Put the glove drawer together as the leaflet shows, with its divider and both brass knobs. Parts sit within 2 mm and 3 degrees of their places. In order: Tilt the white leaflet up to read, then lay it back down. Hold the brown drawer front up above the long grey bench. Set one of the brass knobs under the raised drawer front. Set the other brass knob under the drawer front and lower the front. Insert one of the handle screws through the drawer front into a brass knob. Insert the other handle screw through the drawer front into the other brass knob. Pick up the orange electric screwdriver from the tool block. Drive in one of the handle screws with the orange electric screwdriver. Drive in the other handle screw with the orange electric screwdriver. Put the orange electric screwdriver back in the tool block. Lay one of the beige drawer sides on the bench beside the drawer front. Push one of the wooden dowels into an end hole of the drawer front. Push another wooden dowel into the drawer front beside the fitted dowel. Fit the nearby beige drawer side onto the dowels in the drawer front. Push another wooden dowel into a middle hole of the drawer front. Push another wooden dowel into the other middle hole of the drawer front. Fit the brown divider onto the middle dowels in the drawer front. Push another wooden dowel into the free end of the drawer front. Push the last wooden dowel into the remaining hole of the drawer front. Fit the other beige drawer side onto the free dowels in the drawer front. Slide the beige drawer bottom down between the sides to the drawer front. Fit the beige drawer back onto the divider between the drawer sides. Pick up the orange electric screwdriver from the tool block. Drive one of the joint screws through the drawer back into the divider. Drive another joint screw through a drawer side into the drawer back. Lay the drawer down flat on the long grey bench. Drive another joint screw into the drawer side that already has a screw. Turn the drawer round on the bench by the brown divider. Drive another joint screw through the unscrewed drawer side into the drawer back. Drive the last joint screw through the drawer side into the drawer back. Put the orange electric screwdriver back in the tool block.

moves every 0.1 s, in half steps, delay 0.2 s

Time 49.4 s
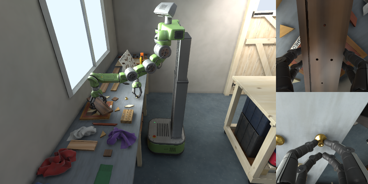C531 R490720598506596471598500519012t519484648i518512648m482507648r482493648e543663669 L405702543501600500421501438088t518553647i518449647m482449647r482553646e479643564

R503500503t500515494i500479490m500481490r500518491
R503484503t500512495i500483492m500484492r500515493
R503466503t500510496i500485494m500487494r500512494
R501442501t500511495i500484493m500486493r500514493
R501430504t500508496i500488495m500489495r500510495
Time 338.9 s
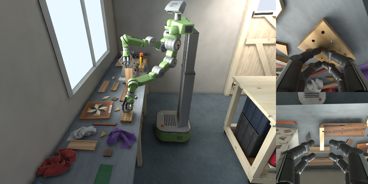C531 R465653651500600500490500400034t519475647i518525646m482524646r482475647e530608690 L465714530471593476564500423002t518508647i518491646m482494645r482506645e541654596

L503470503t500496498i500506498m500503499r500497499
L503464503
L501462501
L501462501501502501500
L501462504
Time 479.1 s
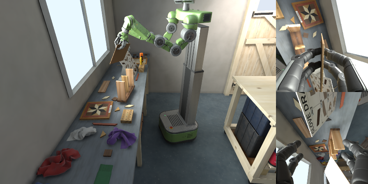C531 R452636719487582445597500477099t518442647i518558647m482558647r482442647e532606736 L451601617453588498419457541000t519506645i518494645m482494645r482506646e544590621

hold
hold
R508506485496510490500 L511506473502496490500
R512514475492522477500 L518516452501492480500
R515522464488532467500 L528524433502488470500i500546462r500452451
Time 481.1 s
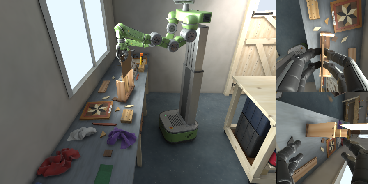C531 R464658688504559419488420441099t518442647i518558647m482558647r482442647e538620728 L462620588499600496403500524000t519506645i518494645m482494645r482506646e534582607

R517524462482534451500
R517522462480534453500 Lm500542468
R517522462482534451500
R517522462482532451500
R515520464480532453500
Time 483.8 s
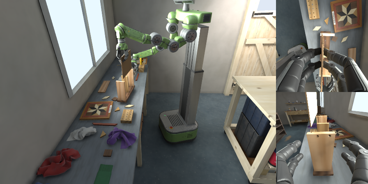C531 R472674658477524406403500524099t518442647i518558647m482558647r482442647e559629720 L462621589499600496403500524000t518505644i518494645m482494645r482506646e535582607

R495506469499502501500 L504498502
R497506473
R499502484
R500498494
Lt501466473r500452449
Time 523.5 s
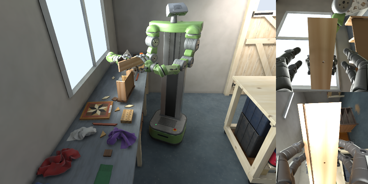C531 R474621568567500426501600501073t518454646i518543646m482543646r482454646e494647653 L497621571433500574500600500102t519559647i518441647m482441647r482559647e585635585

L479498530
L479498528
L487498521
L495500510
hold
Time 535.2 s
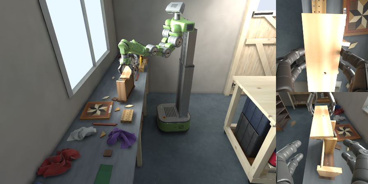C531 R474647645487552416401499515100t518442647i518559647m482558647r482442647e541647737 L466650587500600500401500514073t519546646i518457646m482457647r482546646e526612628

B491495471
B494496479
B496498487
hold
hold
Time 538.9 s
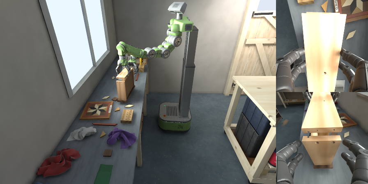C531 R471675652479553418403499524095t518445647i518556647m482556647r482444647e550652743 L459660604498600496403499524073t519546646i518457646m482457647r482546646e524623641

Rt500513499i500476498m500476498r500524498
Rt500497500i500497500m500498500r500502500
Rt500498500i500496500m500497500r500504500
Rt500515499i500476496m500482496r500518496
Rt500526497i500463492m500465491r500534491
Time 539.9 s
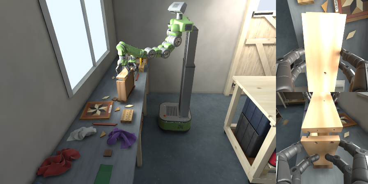C531 R471675652479553418403500524074t518452646i518543647m482515642r482485642e550652743 L459660604498600496403499524073t519546646i518457646m482457647r482546646e524623641

Rt500508500i500490500m500510502r500491502 L506500503
Rt500507500i500491500m500507501r500493501 L506508503500502497500
Rt500506500i500492499m500505500r500495500 L507512502
R504498502t500505500m500504500r500496500 L504512502500500497500
Ri500493499m500503500r500497500 L506510503
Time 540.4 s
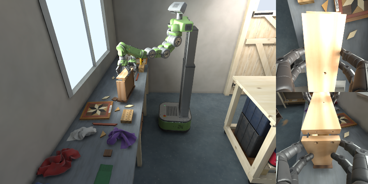C531 R471675652479553418403499524076t518452646i518544647m482531646r482470646e550652743 L459661604500600496403501525073t519546646i518457646m482457647r482546646e524624641

Rt500504500i500493500m500503500 L506502503501500499500
Rr500498500
hold
Ri500493500
L503496503
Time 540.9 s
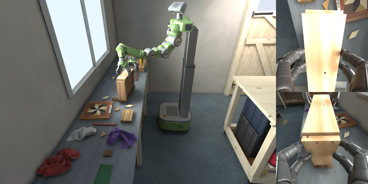C531 R471675652479553418403499524076t518452646i518544647m482535646r482466646e550652743 L459663603501600496403502525073t519546646i518457646m482457647r482546646e524625641

L501498504
hold
Rm500501500
Rr500499500
hold
hold
hold
hold
L504496504
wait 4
L503498503
hold
L504500504
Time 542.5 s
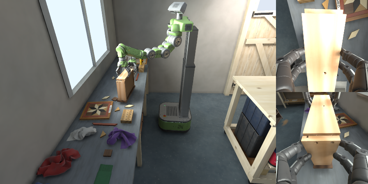C531 R471675652479553418403499524076t518452646i518544647m482536646r482465646e550652743 L459664604501600496403502525073t519546646i518457646m482457647r482546646e523625641

hold
L506498503
hold
L507496502
hold
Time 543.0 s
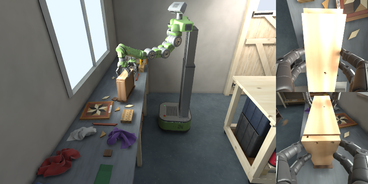C531 R471675652479553418403499524076t518452646i518544647m482536646r482465646e550652743 L459664604501600496403502525073t519546646i518457646m482457647r482546646e523626641

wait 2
L503496503
L503498503
hold
L504498504
hold
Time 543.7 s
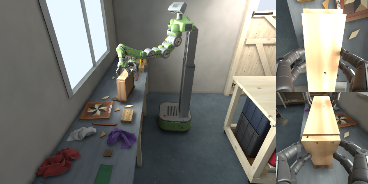C531 R471675652479553418403499524076t518452646i518544647m482536646r482465646e550652743 L459665604501600496403502525073t519546646i518457646m482457647r482546646e524626641

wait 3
L504494502
hold
L506492503
L504490504
L504488504
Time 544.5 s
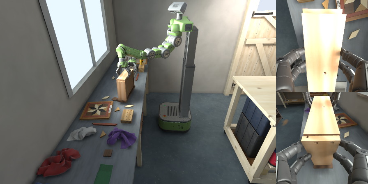C531 R471675652479553418403499524076t518452646i518544647m482536646r482465646e550652743 L459665604501600496403502525073t519546646i518457646m482457647r482546646e523626641

hold
hold
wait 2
L503498503
L503500503
L503500503
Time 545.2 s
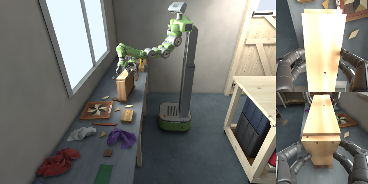C531 R471675652479553418403499524076t518452646i518544647m482536646r482465646e550652743 L459663604501600496403502525073t519546646i518457646m482457647r482546646e523625641

hold
L506496503
L507496502
hold
L506496503
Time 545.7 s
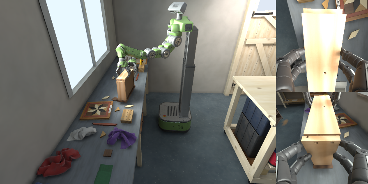C531 R471675652479553418403499524076t518452646i518544647m482536646r482465646e550652743 L459664604501600496403502525073t519546646i518457646m482457647r482546646e523625641

L506496503
hold
L504498504
hold
L503498503
L503496503
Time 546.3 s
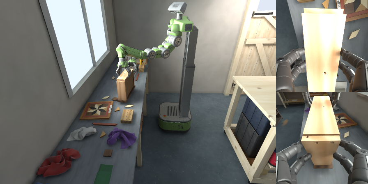C531 R471675652479553418403499524076t518452646i518544647m482536646r482465646e550652743 L459665604501600496403502525073t519546646i518457646m482457647r482546646e524626641

hold
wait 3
L504494502
hold
L506492503
L504492504
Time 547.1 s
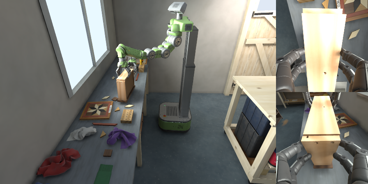C531 R471675652479553418403499524076t518452646i518544647m482536646r482465646e550652743 L459664604501600496403502525073t519546646i518457646m482457647r482546646e524626641

L504488504
hold
hold
hold
L504498502
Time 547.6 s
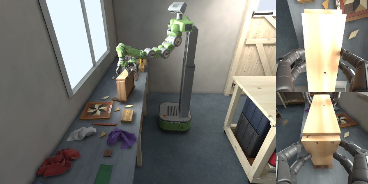C531 R471675652479553418403499524076t518452646i518544647m482536646r482465646e550652743 L459663604501600496403502525073t519546646i518457646m482457647r482546646e523625641

L506498500
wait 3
L504498504
L503500503
L503500503
L503498503
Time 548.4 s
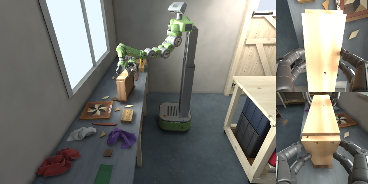C531 R471675652479553418403499524076t518452646i518544647m482536646r482465646e550652743 L459664603501600496403502525073t519546646i518457646m482457647r482546646e524625641

L504498504
L506498503
hold
L507496502
hold
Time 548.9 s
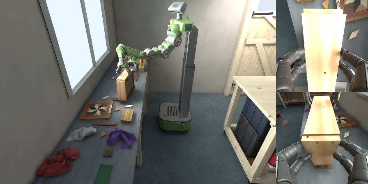C531 R471675652479553418403499524076t518452646i518544647m482536646r482465646e550652743 L459664604501600496403502525073t519546646i518457646m482457647r482546646e524626641

hold
L506496503
L504498504
hold
hold
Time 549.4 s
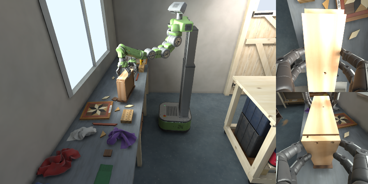C531 R471675652479553418403499524076t518452646i518544647m482536646r482465646e550652743 L459665603501600496403502525073t519546646i518457646m482457647r482546646e524626641

L503496503
hold
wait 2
L507494504501500501500
L508494506501498504500
L508494506
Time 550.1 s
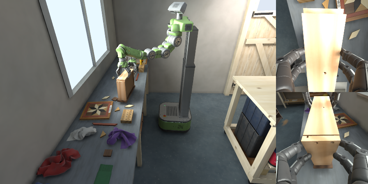C531 R471675652479553418403499524076t518452646i518544647m482536646r482465646e550652743 L459665603501600496403502525073t519546646i518457646m482457647r482546646e524626641

L505496506
L504498504503500500500
L504502504
L503502503504500499500
L503502503
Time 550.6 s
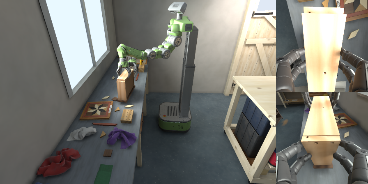C531 R471675652479553418403499524076t518452646i518544647m482536646r482465646e550652743 L460665604499600497403500524073t519546646i518457646m482457647r482546646e525627642

L504502502504500499500
L504504502
L504502502503500500500
L503500503
L503500503
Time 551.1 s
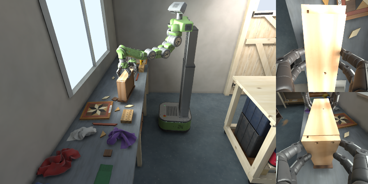C531 R471675652479553417403499524076t518452646i518545647m482536646r482465646e550652743 L460667604500600500403500524073t519546646i518457646m482457647r482546646e524626640

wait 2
Rt500503500i500495500 Lt500476497i500538491m500538490r500459490
Rt500501500i500498500 Lt500492500i500514499m500514499r500485499
Rt500499500i500501500 Lt500501500i500499500m500499500r500501500
Rt500498500i500501500m500502500r500498500 Lt500501500i500499500m500499500r500501500
Rt500498500i500502500m500503500r500497500 Lt500502500i500499500m500499500r500501500
Rt500497500i500502500m500504500r500496500 Lt500502500i500499500m500499500r500502500
Rt500495500i500505500m500508500r500492500 Lt500505500i500494500m500494500r500505500
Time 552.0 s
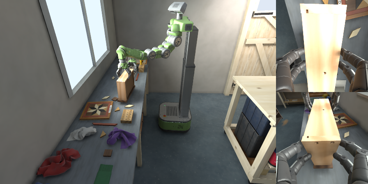C531 R471675652479553418403499524079t518451646i518546647m482536646r482465646e550652743 L459667604500600501403500524077t519548647i518454646m482454647r482548647e524627640

Rt500490500i500510500m500517500r500482500 Lt500509500i500487500m500488500r500511500
Rt500491500i500511500m500518501r500482501 Lt500509500m500488500
Rt500495500i500507500m500513500 Li500493500m500493500r500506500
Rt500501500r500494500
hold
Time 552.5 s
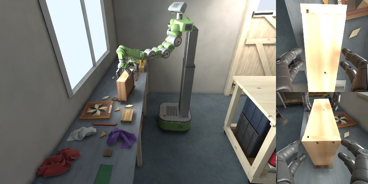C531 R471675652479553418403499524098t518441647i518556647m482552647r482448647e550652743 L459667604500600501403500524097t519557647i518443647m482444647r482557647e524627640

hold
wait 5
R504496504 L506496503
R506488519 L506484503
R510478534 L504470502
R513472543 L503456503
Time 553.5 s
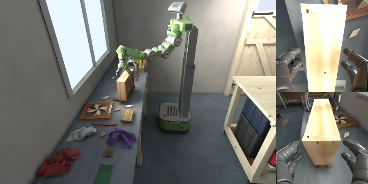C531 R471674652479553418403499524100t518442647i518558647m482558646r482442647e550652743 L459667604500600501403500524102t519559647i518441647m482441647r482559647e524627640

R513474543 L504450504
R510482529 L504450504
L506458503
L504474502
hold
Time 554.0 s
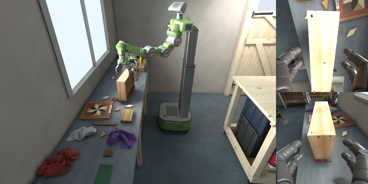C531 R474669661479552417403499524100t518442647i518558647m482558646r482442647e553654748 L459656604500600501403500524102t519559647i518441647m482441647r482559647e524619640

hold
hold
R499490534500506500500 L492496532501504501500t500495500i500503500m500502500r500498500
R494482566503514500500 L480496566504508502500t500490500i500508500m500508500r500492500
R496474597504520502500 L469496598504510502500t500488500i500512500m500511500r500488500
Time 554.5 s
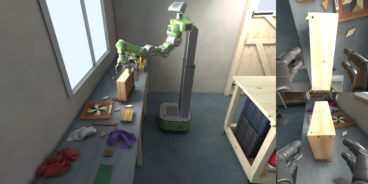C531 R473669661479553418403499524100t518442647i518558647m482558646r482442647e553654748 L459655604500600501403500524102t519559647i518441647m482441647r482559647e524616640

R501470617506524503500 L465496618506512503500i500512500m500511500r500488500
R509466629504526504500 L465496629507514504500t500495500i500505500m500504500r500495500
R513462631504528504500 L469494631507514504500t500497500i500505500m500505500r500495500
R512462629505530506500e542522545 L475492631508514506500t500504500i500506500m500506500r500494500
R506464629504532507500e538518541 L480494634508512506500t500489499i500528496m500527496r500473496
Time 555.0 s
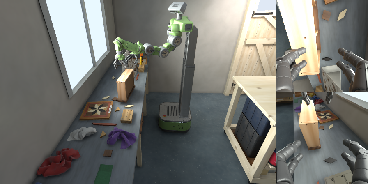C531 R472662689462555425410496543100t518442647i518558647m482558646r482442647e561659759 L450654632498600506406496534076t519546647i518454647m482453647r482546647e521616651

R495468629503532506500e528512539 L486494634507512507500t500499500i500501500m500502500r500499500
R483468631501530504500e514500536 L490492636507514507500t500495500i500501500m500502500r500498500
R472470631503528503500e499492534 L499492636507514507500t500503500i500487501m500488501r500512501
R465468629503526500500e483484532 L504490636507512507500e507516560
R461470628504524496500e469478532 L514492635507512507500e511520558
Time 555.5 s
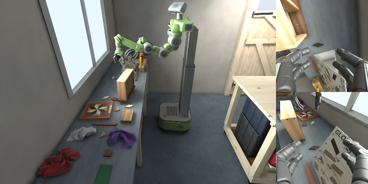C531 R470654722441554440425491566100t518442647i518558647m482558646r482442647e571663769 L445653666493599512411489545062t519541647i518464646m482463646r482536646e521618667

R461470628504520493500e477486519 L523492635505512506500e518512560
R461472628505518490500e478486521 L528492632503512506500e524504560
R462478629502516487500 L536494631504512504500
R466480631500516489500 L543496630503512503500
R470486632499518490500 L547498629501512501500
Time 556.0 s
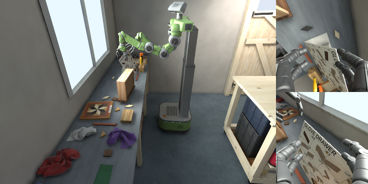C531 R459647756433558454438492578100t518442647i518558647m482558646r482442647e564658778 L449651701489598516418482554070t519543646i518457646m482457646r482542646e526621683

R479490632497518494500 L553500626500512500500
R485492633494520497500 L558504624500512500500
R492494634494522503500 L563508619499512499500
R499492633494524508500 L566510617497510497500
R506492623494524511500 L569512617496510496500
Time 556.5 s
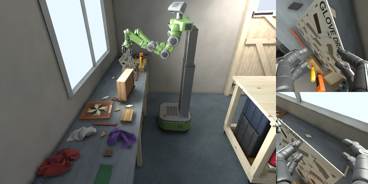C531 R452644791431562462451499587100t518442647i518558647m482558646r482442647e557649791 L462652735489598517424481562070t519543646i518457646m482457646r482542646e533623698

R511494611495524513500 L569516614495510494500
R511496588498520510500 L572520611495510491500
R509496563500514508500 L574524608495510491500
R505496531500508506500 L577524606493508493500
L580526600490508493500
